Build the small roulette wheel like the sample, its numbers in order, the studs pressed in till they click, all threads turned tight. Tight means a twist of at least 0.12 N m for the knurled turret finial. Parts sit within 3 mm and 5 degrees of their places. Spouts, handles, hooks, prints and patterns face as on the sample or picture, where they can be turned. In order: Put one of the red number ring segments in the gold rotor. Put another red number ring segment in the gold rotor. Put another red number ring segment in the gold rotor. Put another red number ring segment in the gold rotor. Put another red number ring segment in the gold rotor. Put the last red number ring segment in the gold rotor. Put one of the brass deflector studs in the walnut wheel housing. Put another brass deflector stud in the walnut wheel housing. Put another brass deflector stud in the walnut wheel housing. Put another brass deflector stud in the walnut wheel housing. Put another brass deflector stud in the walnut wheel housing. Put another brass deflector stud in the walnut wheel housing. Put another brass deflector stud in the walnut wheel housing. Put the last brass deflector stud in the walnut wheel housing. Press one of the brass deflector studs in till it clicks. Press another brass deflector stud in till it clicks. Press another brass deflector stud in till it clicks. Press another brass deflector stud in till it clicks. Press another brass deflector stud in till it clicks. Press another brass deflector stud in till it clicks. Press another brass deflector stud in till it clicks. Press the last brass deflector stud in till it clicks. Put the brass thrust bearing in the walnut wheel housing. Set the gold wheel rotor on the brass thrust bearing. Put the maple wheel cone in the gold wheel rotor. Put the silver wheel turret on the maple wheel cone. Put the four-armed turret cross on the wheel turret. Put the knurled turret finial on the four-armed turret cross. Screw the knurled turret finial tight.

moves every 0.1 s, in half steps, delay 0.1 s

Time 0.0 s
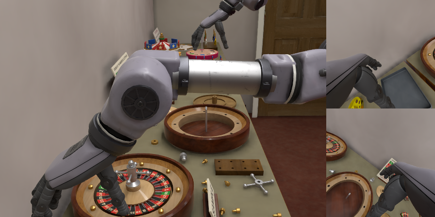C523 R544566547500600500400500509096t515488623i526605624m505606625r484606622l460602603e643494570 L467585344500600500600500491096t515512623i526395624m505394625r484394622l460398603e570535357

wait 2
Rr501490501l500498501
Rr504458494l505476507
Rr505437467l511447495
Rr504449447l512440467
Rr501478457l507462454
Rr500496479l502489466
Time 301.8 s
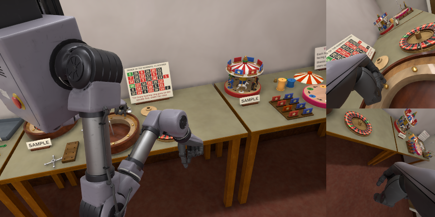C534 R507661393498593462552533579010t515529624i522564626m505544574r489540566l473538559e449626330 L417698533512599510423516438000t521456580i520455624m505457574r489460567l473462559e358634444

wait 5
L497502499
hold
L500500500
hold
hold
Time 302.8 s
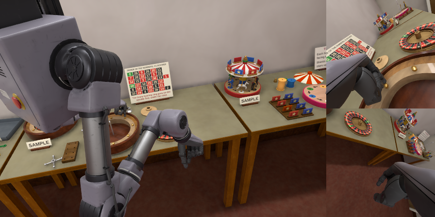C534 R507661393498593462552533579010t515529624i522564626m505544574r489540566l473538559e448626330 L417698533512599510423516438000t521456580i520455624m505457574r489460567l473462559e358634444

L500504500
L501508502
L503510501
L502508499
L499510496
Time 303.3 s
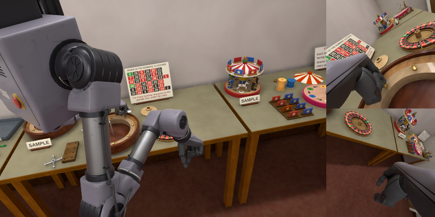C534 R507661393498593462552533579010t515529624i522564626m505544574r489540566l473538559e448626330 L417700533512599510423516438000t521456580i520455624m505457574r489460567l473462559e359634444

L496514495
L495518491
L494520489
L491526486i500498501
L489526487
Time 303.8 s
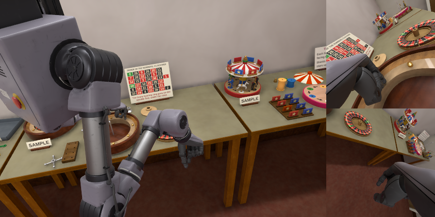C534 R507661393498593462552533579010t515529624i522564626m505544574r489540566l473538559e448626330 L416704531513599510424516438000t521456580i520455624m505457574r489460567l473462559e359634443

L488528485
L487536481i500497501
Li500497501
L487536481
Li500496501
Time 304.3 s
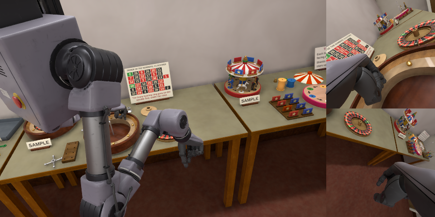C534 R507661394498593463552533579010t515529624i522564626m505544574r489540566l473538559e448626330 L416704531514598511424518438000t521456580i520455624m505457574r489460567l473462559e358634442

hold
Li500496502
L491530486
L494524489
L496516495
L499508498i500498501
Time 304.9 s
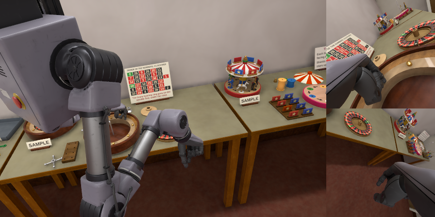C534 R507661393498593463552533579010t515529624i522564626m505544574r489540566l473538559e448626330 L416704531514598511424517438000t521456580i520454624m505457574r489460567l473462559e358634443

L501498504
L505490509
L507482512i500497501
L507476512
L501472508i500499500
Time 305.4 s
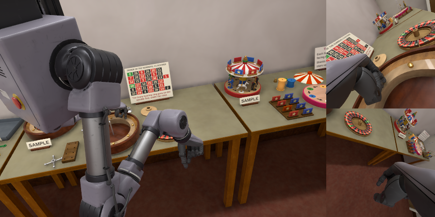C534 R507661393498593462552533579010t515529624i522564626m505544574r489540566l473538559e449626330 L417701532512599510423516438000t521456580i521451625m505457574r489460567l473462559e359634444

L501470502i500501500
Li500501500
L500498500
L500508500
L500510500
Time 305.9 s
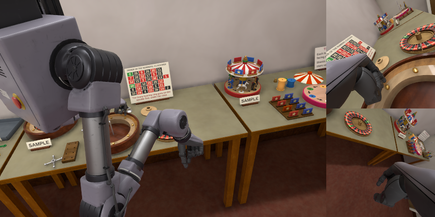C534 R507661393498593462552533579010t515529624i522564626m505544574r489540566l473538559e449626330 L417697533512599510423515438000t521456580i520453624m505457574r489460567l473462559e358634444

hold
hold
hold
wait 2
L499506498
L499510498
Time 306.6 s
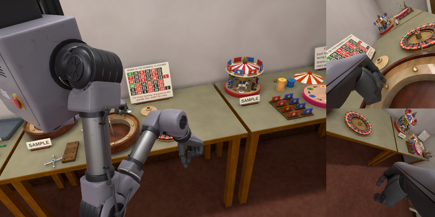C534 R507661393498593462552533579010t515529624i522564626m505544574r489540566l473538559e449626330 L417698533512599510423516438000t521456580i520453624m505457574r489460567l473462559e358634444

L499512498
L500510500
L499512498
L497514497
L495518493
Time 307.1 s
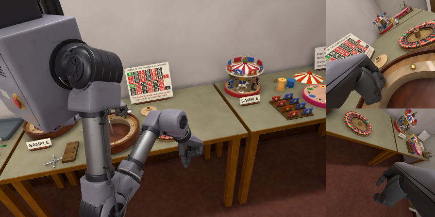C534 R507661393498593462552533579010t515529624i522564626m505544574r489540566l473538559e448626330 L417702532512599510423516438000t521456580i520453624m505457574r489460567l473462559e359634444

L492522490
L490528485
L486534480
L487532481
L486538480
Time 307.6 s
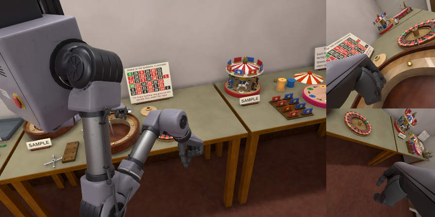C534 R507661394498593463552533579010t515529624i522564626m505544574r489540566l473538559e448625330 L416704531514598511424518438000t521456580i520454624m505457574r489460567l473462560e358634442

L486538480i500498501
Li500497501
hold
Li500499500
hold
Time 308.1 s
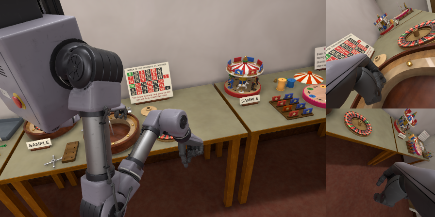C534 R507661394498593463552533579010t515529624i522564626m505544574r489540566l473538559e448626330 L416704531515598512424519438000t521456580i520452625m505457574r489460567l473462559e357634442

Li500501500
Li500501500
Li500499500
L489532483i500499500
L491524488i500498501
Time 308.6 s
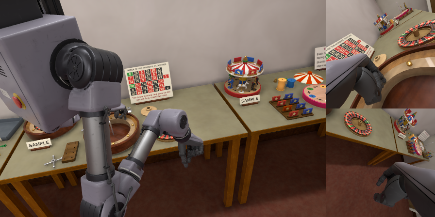C534 R507661394498593463552533579010t515529624i522564626m505544574r489540566l473538559e448626330 L416704531514598511424518438000t521456580i520453624m505457574r489460567l473462559e357634442

L495514493
L499504498
L503496503
L505488509i500501500
L507480512
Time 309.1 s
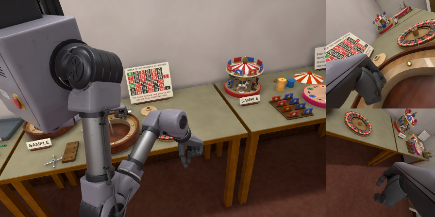C534 R507661393498593462552533579010t515529624i522564626m505544574r489540566l473538559e449626330 L416703531512599509423516438000t521456580i520452625m505457574r489460567l473462560e359634443

L507478512
L503468507
L495456498
L467454487500506500500
L435456475500514500500
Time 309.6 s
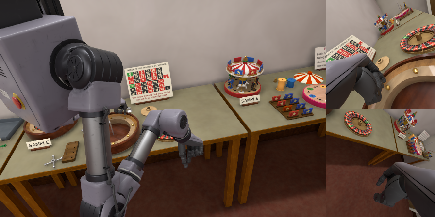C534 R507661393498593462552533579010t515529624i522564626m505544574r489540566l473538559e449626330 L415693532512599510423516439000t521456580i520453625m505457574r489460567l473462559e354634442

L410472465501518502500
L404486461500518500500
L409494462500518500500
L420498468500516500500
L440500476500512500500
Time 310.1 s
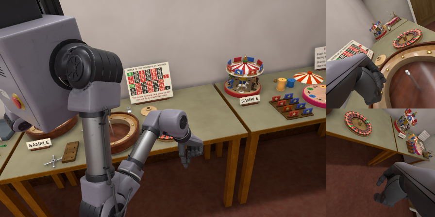C534 R507661393498593463552533579010t515529624i522564626m505544574r489540566l473538559e449626329 L391689522513599509414515452000t521456580i520453625m505457574r489460567l473462559e324624440

L458500484500508500500
L475500490500506500500
L485500495500504500500
L492502496
hold
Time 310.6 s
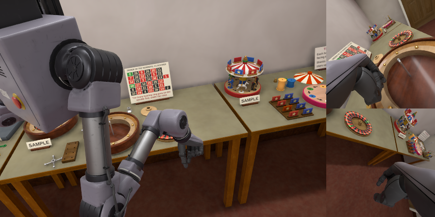C534 R507661393498593462552533579010t515529624i522564626m505544574r489540566l473538559e449626330 L385688519513599508411515457000t521456580i520453625m505457574r489460567l473462559e315619441

hold
L501500502
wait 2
B503499500
B512494500
B525487500
B538481500
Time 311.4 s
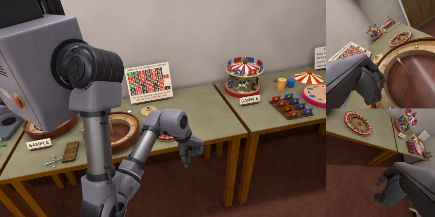C534 R509661394498593462552533579010t515529624i522564626m505544574r489540566l473538559e453626332 L387689521513599508411515456000t521456580i520453625m505457574r489460567l473462559e320619444

B548476500
B553474501
B555473501
B551474500
B545477500
